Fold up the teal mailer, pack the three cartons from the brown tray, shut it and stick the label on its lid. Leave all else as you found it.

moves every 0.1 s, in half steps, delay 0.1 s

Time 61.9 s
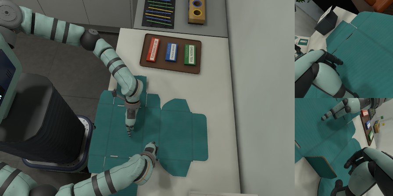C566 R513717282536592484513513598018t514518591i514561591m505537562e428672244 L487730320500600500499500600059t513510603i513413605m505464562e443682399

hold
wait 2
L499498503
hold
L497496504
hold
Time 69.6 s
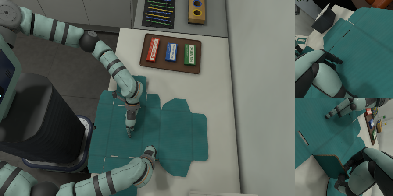C566 R513724281536592484512513598000t515531590i516543591m505537557e427676246 L487735320500600500499500600061t513511602i513410603m505464562e442684398

hold
Rm500500498 Li500504501
Li500506502
Li500508503
R496494500498502496500m500501498e498494492 Li500510503
R488488504498502492500 Li500511503
R481486507498500487500 Li500512503
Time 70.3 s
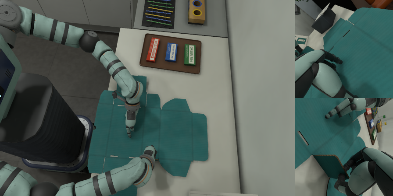C566 R512723281538591483513513598000t515531590i516543591m505538553e426676243 L487735320500600500499500600061t513511602i513411604m505464562e442684398

R479486506500500487500 Li500513503
R477486503500500487500 Lt499495501i500513503
R477488503500500487500 Li499514503
R475488504500500487500 Li499513503
R475488504498500487500
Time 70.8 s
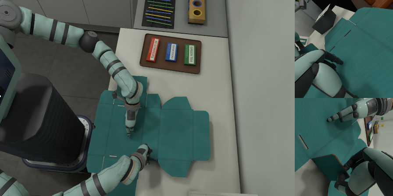C566 R507721282549585482515512598000t515531590i516543592m505538553e419678234 L487734319500600499499501600059t513511602i514414605m505464562e442684398

R475490504498500487500 Li499512502
R473494505499500485500
R473496505499500485500
R471500506499500485500
R472502503499500485500
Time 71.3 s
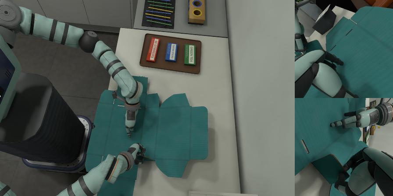C566 R501719283561577481517511598000t515531590i516543592m505538553e411681228 L486734319500600499499501600057t513509603i513415605m505464562e442684398

R472506503498500483500
R472510503497500481500 Lt498496500
R472514503499500480500
R474518502498500479500
R474520502497500477500
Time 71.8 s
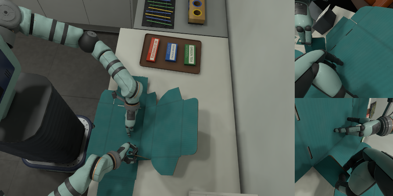C566 R495719283575564480518509598000t514531590i516543591m505538553e401689224 L486734319500600499499501600057t513509602i513415605m505464562e442684398

R474524502498500474500
R474528502497500472500
R480526501498500479500
hold
Lt500497501
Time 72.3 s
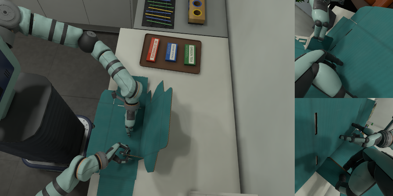C566 R488722284587546480519506598000t513531590i516543591m505538553e390699226 L486734319500600499499501600057t512509602i512415605m505464562e442685397

hold
hold
hold
hold
hold
Li501511502
Lt501497500
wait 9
R498514496 Li501511502
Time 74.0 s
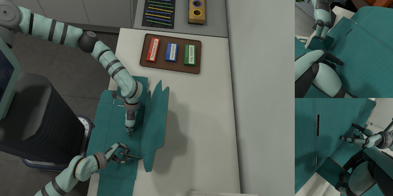C566 R488722284587545480520506598000t513531590i516543591m505538553e390699226 L486734319500600499499501600057t513509602i513415605m505464562e442685397

R492520497
R491524500
R494522501i503488492
R497516499
hold
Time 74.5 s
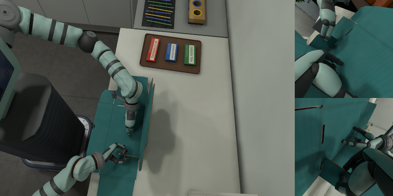C566 R485725284587545480520506598000t514530590i516542590m505538552e387701226 L486734319500600499499501600057t513509602i513415605m505464562e442685397

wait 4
Li500511502
Rt502510495i502491495 Lt500495503i500510502
Rt500503499i500497499 Lt500490499i499512493
Rt500499500i500501500 Lt501484492i500514488
Rt500498500 Lt500487492i500514487
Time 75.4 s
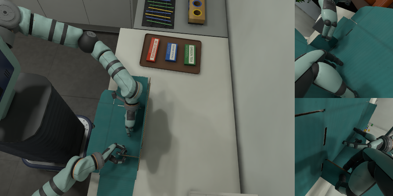C566 R485726284587545480520506598000t513530590i516542591m505538552e387701226 L486735319500600499499501600049t513505601i512424600m505464562e442685397

Rt501498500i500502500 Lt499492496i500504494
R502504499t500498500i499503500 Lt492499493i500501497
Rt500494501i499509500m500500502
Rt500488501i498515501m500499507 Lt496493488
Rt499484501i497518501m500499506 Lt498493493
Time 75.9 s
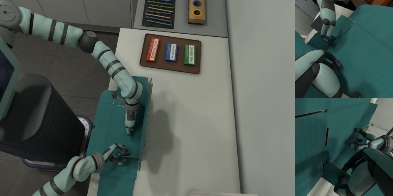C566 R486727284587546480520506598010t514522591i515551591m505538554e387702226 L487736320500600501499499600038t514497596i513430592m505464562e442684397

Rt499483504i498519502m500499507 Lt499495498i500501500
Rt499484509i498519508m500500505 Lt500488499i501510497m500500498
Rt500485512i499518513m500500504 Lt500497498i500500499m500499500
Rt501483508i500515511m500500502 Lt500500498i500498500m500500501
Rt502488504i501510505 Lm500500501
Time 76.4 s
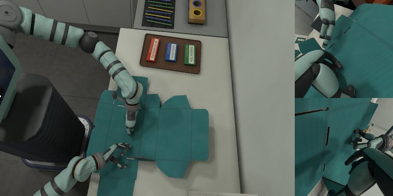C566 R486727284587546480520506598050t513497603i512582604m505537562e386702226 L487736320500600500499500600028t513489591i513433591m505463562e441685398

Rt500494501i501507500
Rt499497500
Li500499500
hold
hold
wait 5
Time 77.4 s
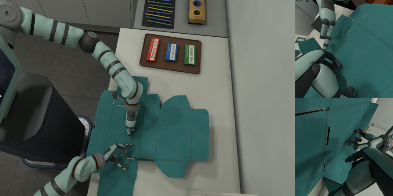C566 R486727284587546480520506598061t513489603i513589604m505537562e386702226 L487736320500600500499500600031t513491591i513430591m505463562e441685398

R498494501
R498486501
R495474503
R487458505
R481450507500502504500 L496492502
R485460514505502518500 L494470501500504500500
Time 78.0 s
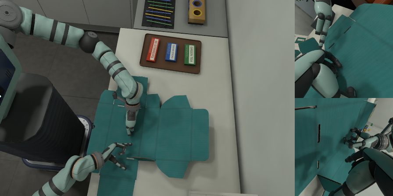C566 R484720284586546479520506598061t513489603i513589604m505537562e387699224 L487736320500600500499500600031t513491591i513430591m505463562e441685398

R492474520508500529500 L495452507500506500500
R498484523508500534500 L504448529500500500500
R503492523509502536500 L513450556500496500500
R506494524509502536500 L519460578500492500500
R504496525509500536500 L523470589498488501500
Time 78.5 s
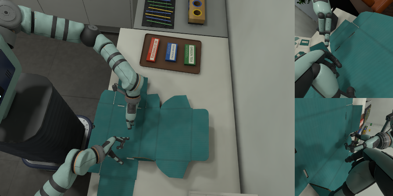C566 R483716290569570483520504598061t513489603i513589604m505537562e400690224 L488724328501600500499500600032t513491591i513430591m505463562e443679409

R503496523509500536500 L525474593499486503500
R505498522509502536500 L528478591500486500500
R506496521508502534500 L539484577493486495500
R505496522508500534500 L549494560484484490500
R505498522509500536500 L554504540478484489500
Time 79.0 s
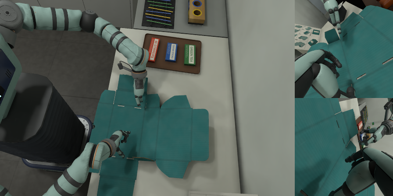C566 R484717296541590489520503598061t513489603i513589604m505537562e412682229 L498719351503600495485505599032t513491591i513430591m505463562e439678423

R505500522509502536500 L557510523475484486500
R507500523509502536500 L558514513473484482500
R507504528510500533500 L557514511475484481500
R511512535508500529500 L553514511476486483500
R515522542506502524500 L545512509478488484500
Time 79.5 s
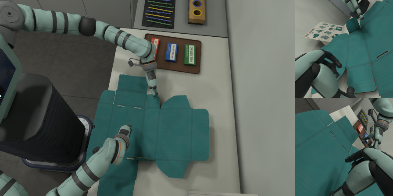C566 R485719304509600498520500598061t513489603i513589604m505537562e422679240 L516723357518594473473532591032t513491591i513430591m505463562e437686418

R516532548503502514500 L522506504488492490500
R516538548 L504500500
R515536546
R512532541
R506518521
